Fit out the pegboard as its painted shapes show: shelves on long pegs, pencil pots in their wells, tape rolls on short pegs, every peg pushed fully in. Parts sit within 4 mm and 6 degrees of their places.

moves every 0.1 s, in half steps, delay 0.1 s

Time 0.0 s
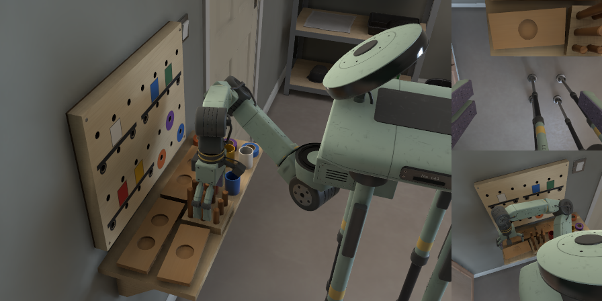C537 R495710477501600500531500595120e507681560

hold
R500494500
R500480500e500482500
R500464500e500464500
R500454500e500454500
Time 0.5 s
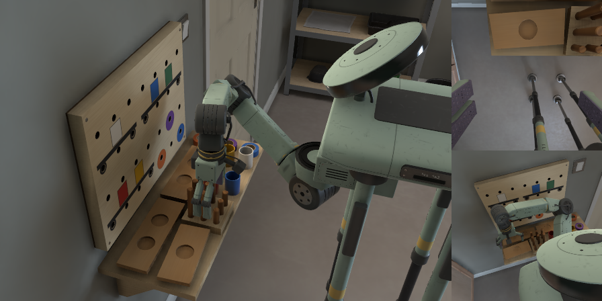C537 R495709477501600500531500595120e507680560

R500456500e500454500
R500464500e501458502
R500482500e499478503
hold
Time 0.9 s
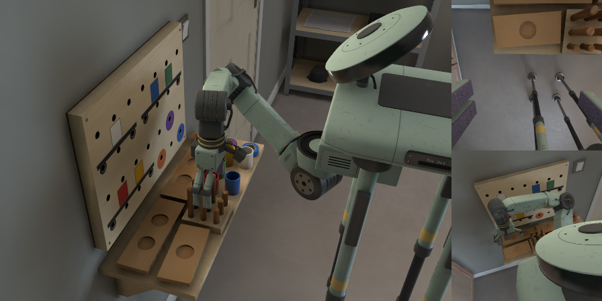C537 R495699477500600500531500595120e507670560

hold
hold
hold
hold
B495497500
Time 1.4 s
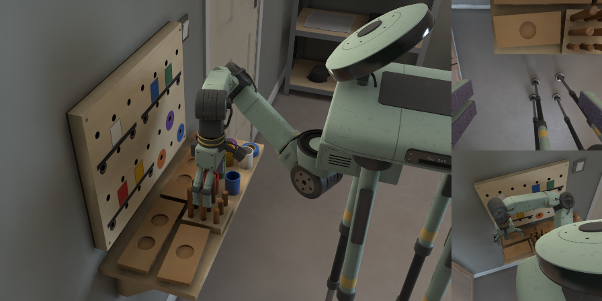C537 R495699477500600500531500595120e507670560

B484491500
B470483500
B458476500
B451472500
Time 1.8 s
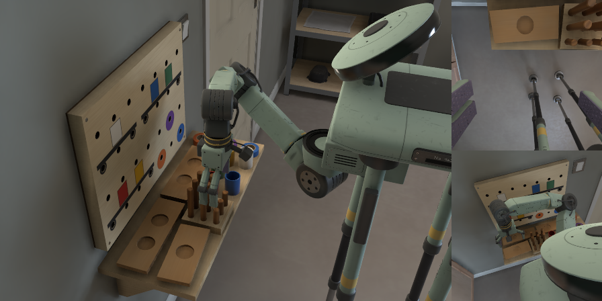C537 R501699478501600500531499595120e514670562

B448470500
B449471500
B455475500
B462479500
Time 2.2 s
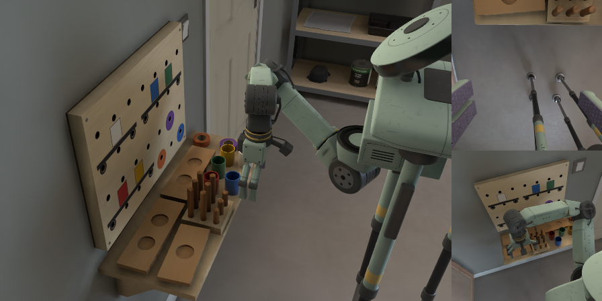C537 R525699483500600500531500595120e537670567

B474485500
B487492500
hold
hold
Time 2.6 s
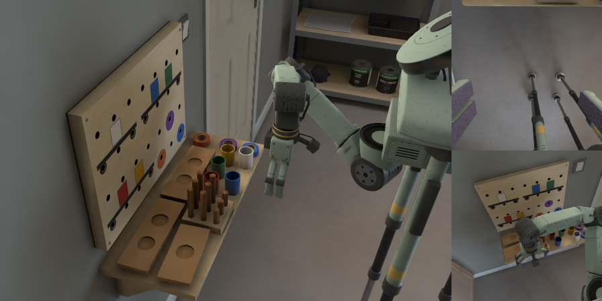C537 R539699486500600500531500595120e551670570

hold
hold
hold
hold
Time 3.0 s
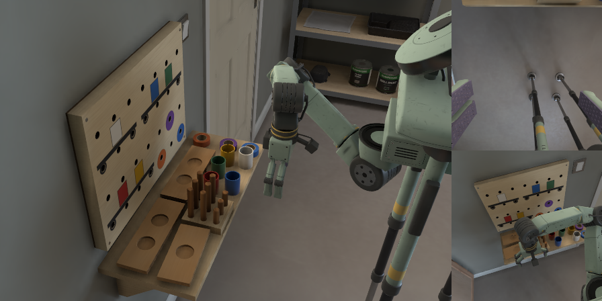C537 R538699486500600500531500595120e550670569

hold
R503500497497502499500
R505504492494504496500
R510506488491508493500e505502507
R516508479488514490500e510498511
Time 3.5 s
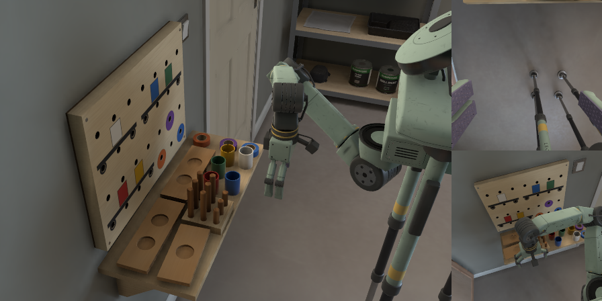C537 R539699485502600498532502595120e550670570

R522506473482520485500e512502515
R526504467477524483500e511508517
R530502461475528477500e514508520
R534498453470534471500e517510524
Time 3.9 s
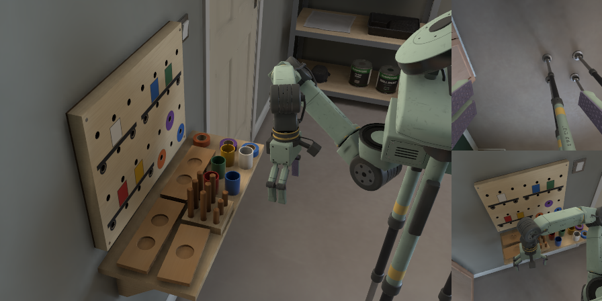C537 R544701479511598483547510588120e552670572

R534492447468540465500e520510527
R532482443466546459500e523510528
R529470440464550456500e526512531
R523458440462554450500e527516533
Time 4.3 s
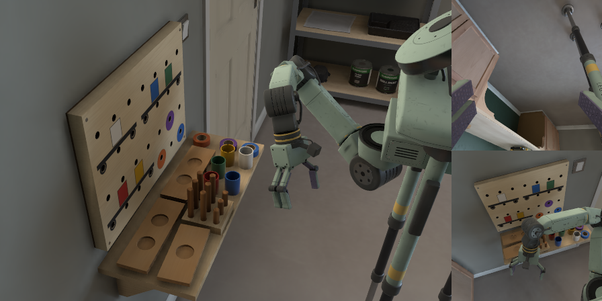C537 R551698468526586457574511567120e556672577

R513446442462560442500e530518536
R497434446461564433500e534516534
R480424450460568425500e537518536
R460418461458568420500e538518535
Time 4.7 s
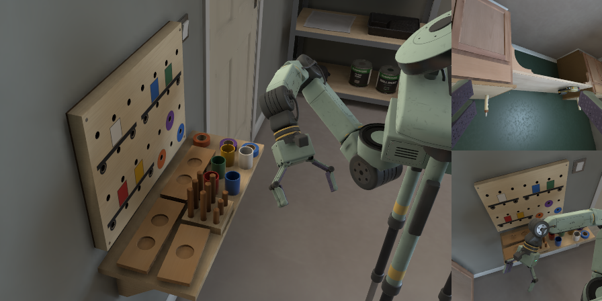C537 R552686456531557424595486528120e563674584

R438414476456570416500
R417416494457570411500
R397422515454572404500
R381436535452570403500
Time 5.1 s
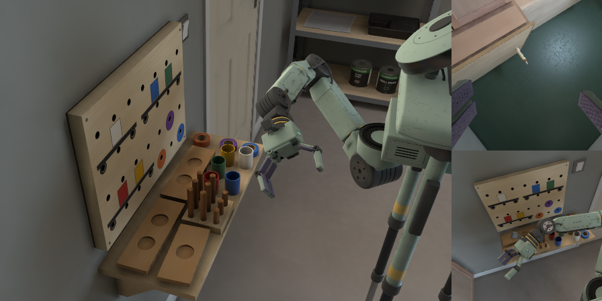C537 R538669452509518402575434495120e571677590

R370454558448568404500
R362474583445570403500
R364498605443568404500
R372520622443568408500
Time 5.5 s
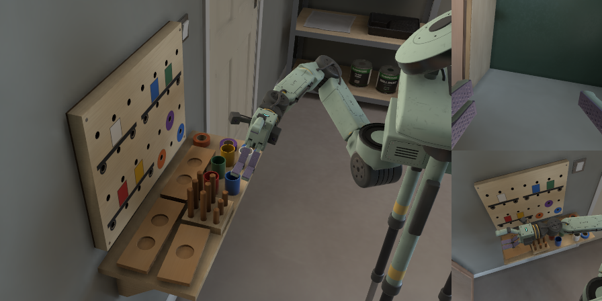C537 R511661465462491408512401505120e581680596

R384540636443568414500
R398558651442568419500e553510517
R417570658441568426500e554504512
R441576658444568433500
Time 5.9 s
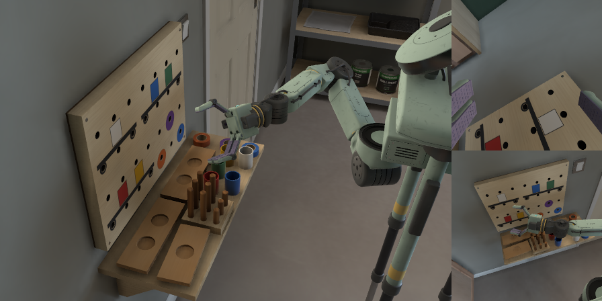C537 R488670494420496440467420550120e592684601

R462580659446568439500e548500508
R483582651448566447500e543500506
R500582640453564453500e540498504
R515580629460560459500e537498501
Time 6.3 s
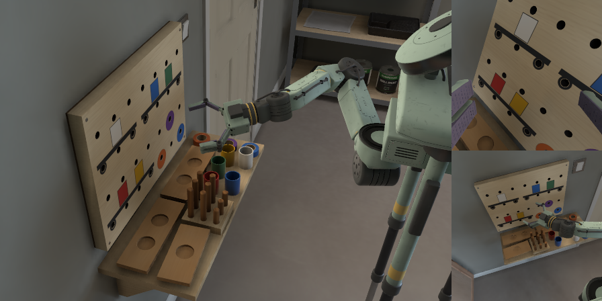C537 R481687526404518480475462589120e602685603

R528576617463558464500e532498501
R535570602467552469500e530496500
R540560585471546474500
R538550569477540479500
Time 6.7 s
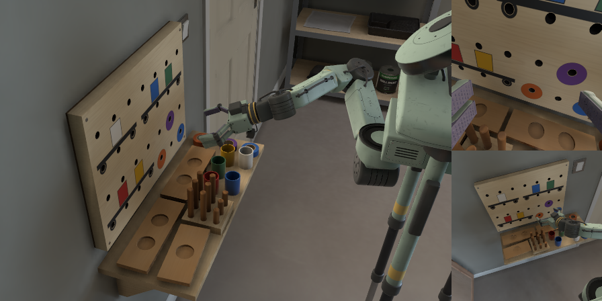C537 R487702549409540510506489599120e609686604

R536542557482534481500
R530532540488526485500
R523522528492520490500
R514512516496512495500
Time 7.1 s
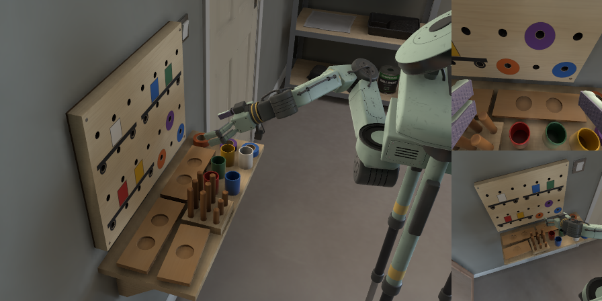C537 R494710560418552524527499596120e613686604

R505506507
hold
hold
hold
hold
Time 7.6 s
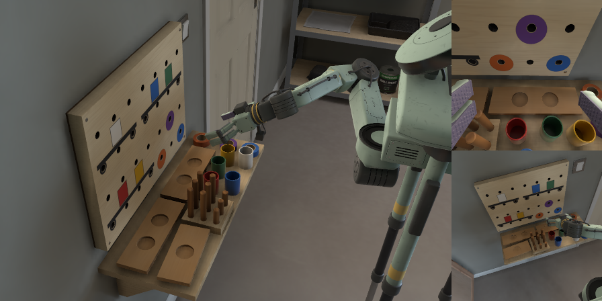C537 R495712561420554526530500595120e614686604

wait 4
R493502488498500494483
R487506475496500489471
R482510464493500481500
R480512458492500477465
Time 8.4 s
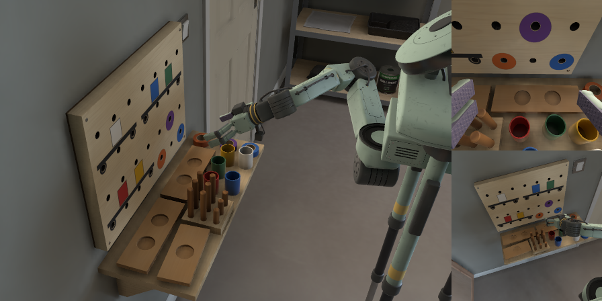C537 R494712559422557525530500595115e610684603

R478512451492500473500e413486485
R476514447491500469469e404496482
R474516441488500466500
R473516439488500466476e398494467
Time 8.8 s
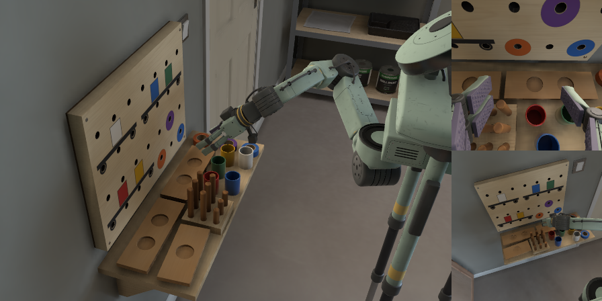C537 R490715549434572521530500595081e593681600

R474518435489500464500e399498463
R474520435488500462483e403496457
R475522437489500464500e409494450
R476522441489500464477e418500451
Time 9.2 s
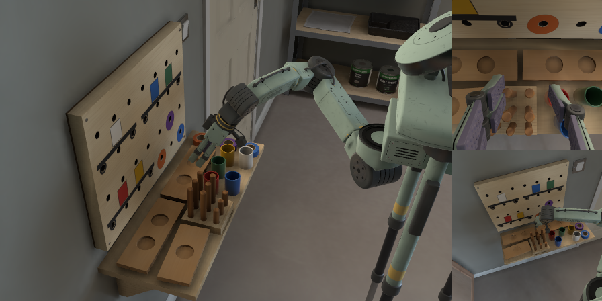C537 R484719536456589514530500595054e572679592

R478524446487500464500e423508452
R479524454488500468500e432512455
R484524463490500472500
R489522470490500474500
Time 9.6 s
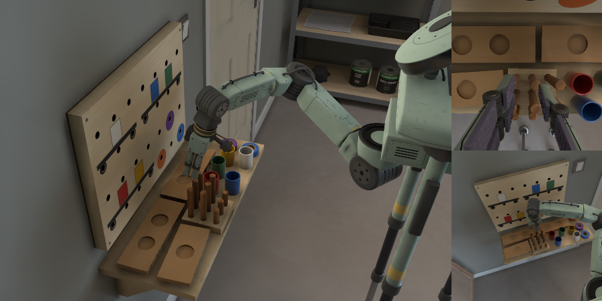C537 R480723524480598506530500595031e556680582

R492520477491500476500
R495516487494500479500
R497510492495500487500
R499504498499500496500
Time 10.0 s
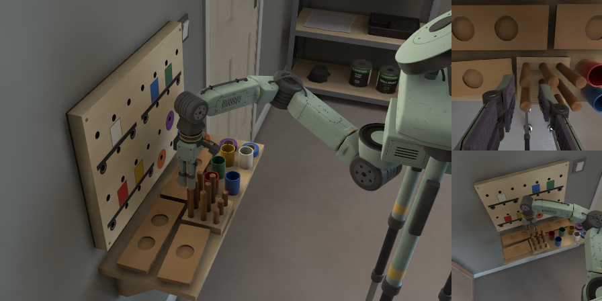C537 R478728519498600500530500595031e547684575

R500500500
hold
R498502501
R498518501
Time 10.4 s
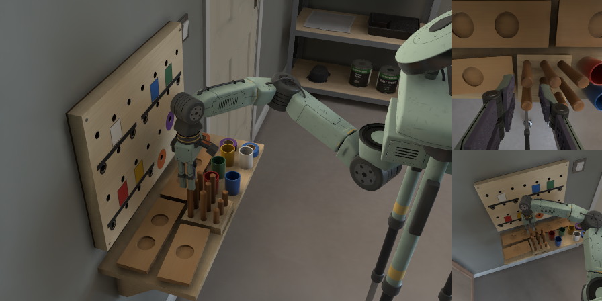C537 R478728519500600500530500595031e547685575

R498536501
R498554501e502522510
R498558501e502522510
R500546500
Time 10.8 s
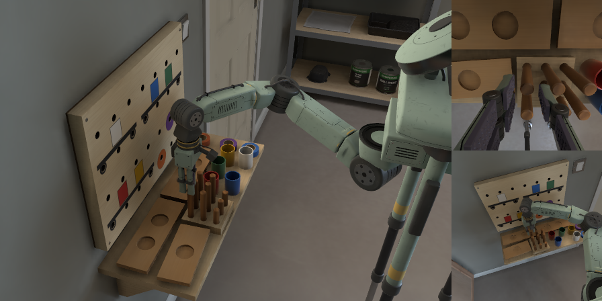C537 R477733519500600500531500595031e546688576

R500526500500500500469
R500512500
hold
hold
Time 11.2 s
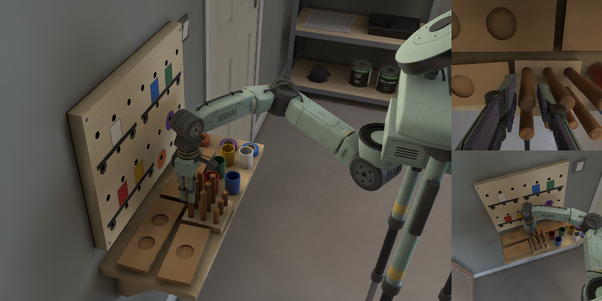C537 R477742519500600500531500595024e546691577

hold
hold
R500496500
R500484500
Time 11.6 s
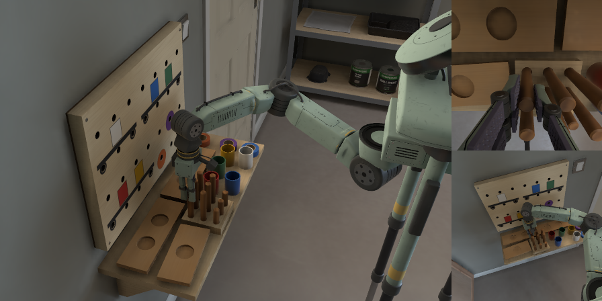C537 R477742519500600500531500595017e546691577

R500468500
R502448499
R501436497501500504500e505464492
R495444481505500519500e511458494
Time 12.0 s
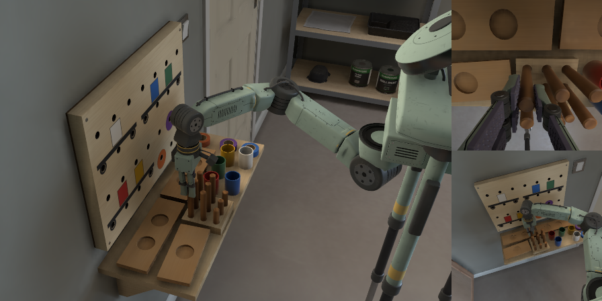C537 R477735519500600500530500595017e546688576

R489462459512500538500e516460498
R484478433518500555500e507464489
R481488413522500565500e488486479
R483500406522500566500e467510467
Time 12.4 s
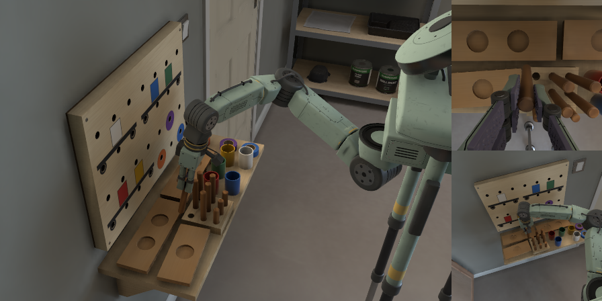C537 R475727511476597508531500595017e548680574

R481512409520500567500e456520455
R481520413520500567500
R481526413522500571500
R477528421521500569500
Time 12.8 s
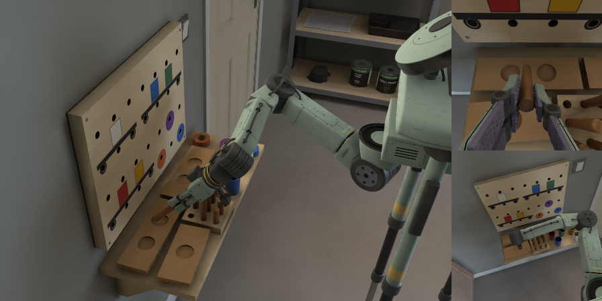C537 R471729492434572522531500595017e540682565

R472530425521498569500e442514389
R467530433522500566500e445526384
R466526442521500563500e452538388
R468520459516500550500e468538412
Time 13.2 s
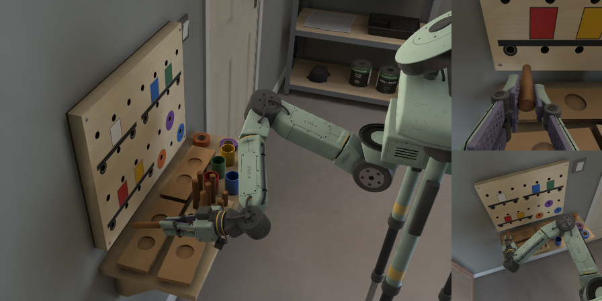C537 R466735476409528529531500595017e528684543

R473514472511500536500e480530439
R483504489506500517500
R495500498502500506500
hold
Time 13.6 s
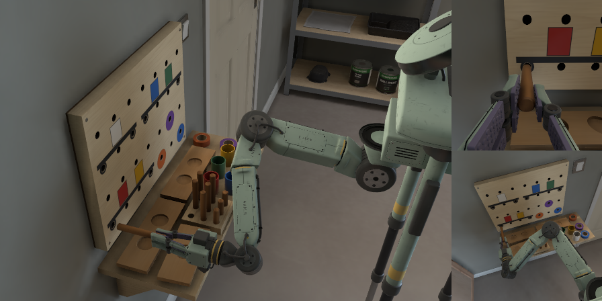C537 R461737470405500531531500595017e524691528

R500500500
hold
hold
R489502504
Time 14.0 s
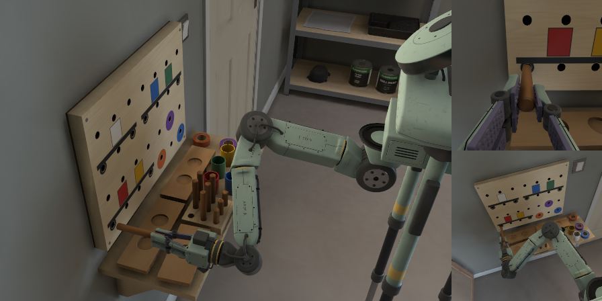C537 R461737470405500531531501595017e524691529

R478504510502500499500
R476502511
R477500508
R475500507e501496504
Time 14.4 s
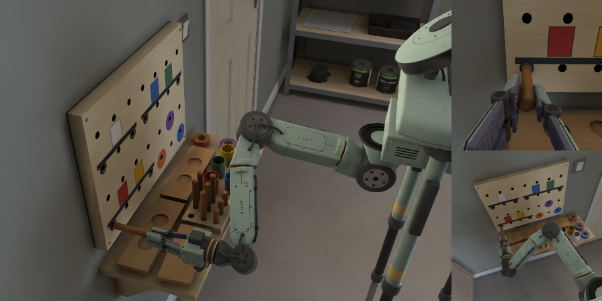C537 R458738471405500531531500595017e524691530

R469500509e501496504
R470500511e501498504
R472500510e501498504
R476500509e501500502
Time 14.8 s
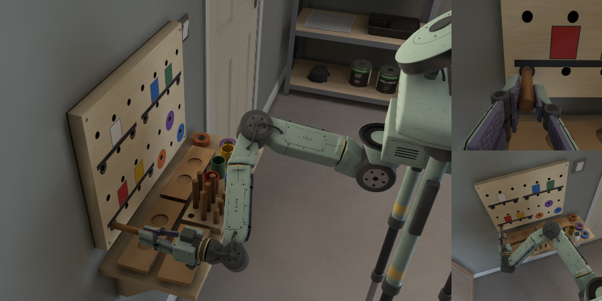C537 R451738473405500531531500595017e524691530

R481500507
R489500504
hold
hold
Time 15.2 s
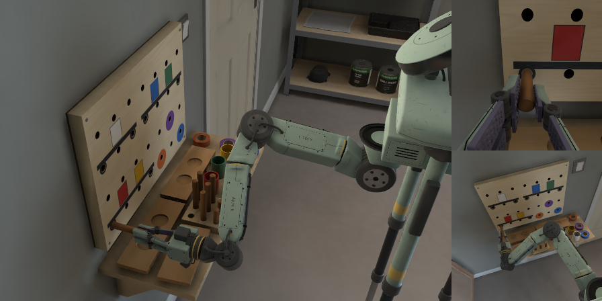C537 R448738474405500531531500595017e524691531

R496500501
R498500501500500500514
hold
hold
hold
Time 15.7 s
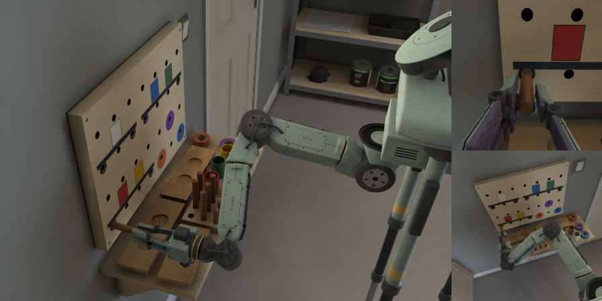C537 R448738474405500531531500595025e524691531

R504500499
R517500494
R533500490
R548500485e498498490
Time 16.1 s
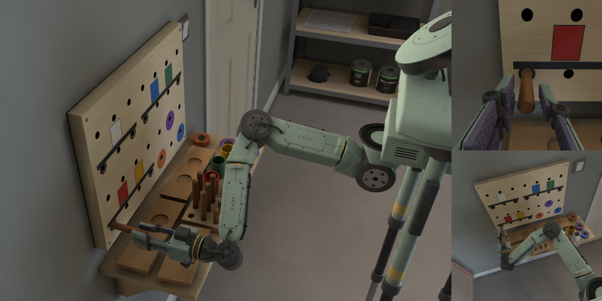C537 R448738474405500531531500595031e524691531

R555500486499500498500e500494494
R553496506494500483500e509480524
R548492533488502462500e523466568
R550482567482502445500e545450611
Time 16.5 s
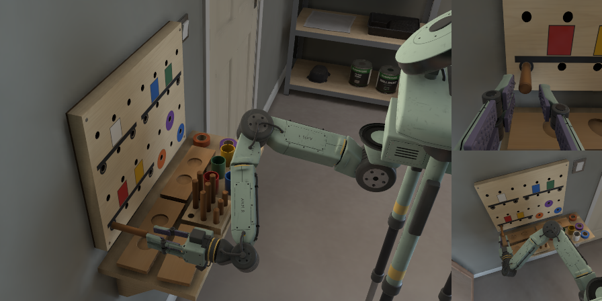C537 R460738472405505530530500595031e524689532

R553476587479500437500e564456640
R550474601479500431500e574490654
R540472604478502429500e576514643
R528476600476502430500e574514614
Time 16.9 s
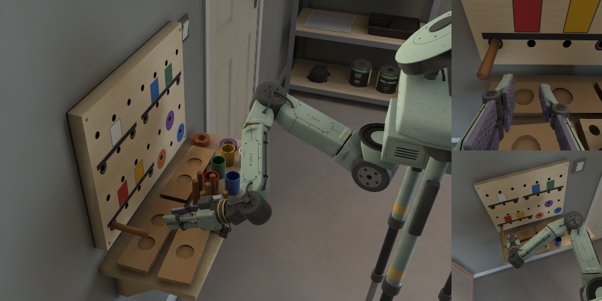C537 R471733488417548527531499595031e536682559

R523476596477500432500
R522478594477500432500
R519482593476500430500e535506538
R518490589476502430500e521504522
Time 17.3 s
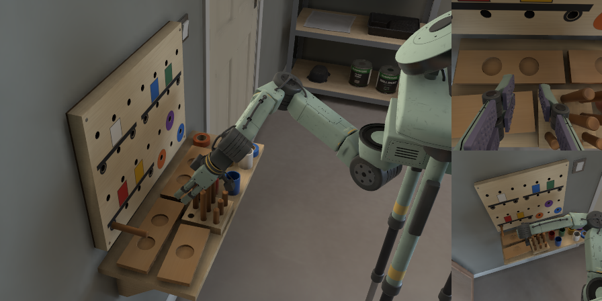C537 R476728508451585516530499595031e549686578

R518494583479502437500e505510509
R517504568484500450500e497516503
R511510553489500466500e501504502
R506508528496500484500e503494501
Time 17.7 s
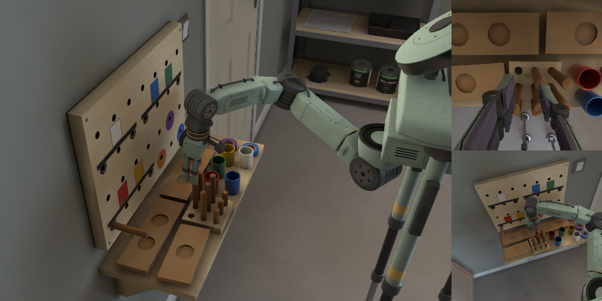C537 R480727525493600502530500595031e552688581

R502502510
hold
hold
R500518500
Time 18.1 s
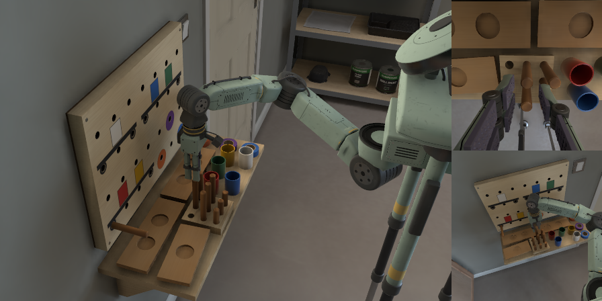C537 R481728529500600500530500595031e552687581

R500538500
R498556501499502498500
R498558501
R500546500e503518508
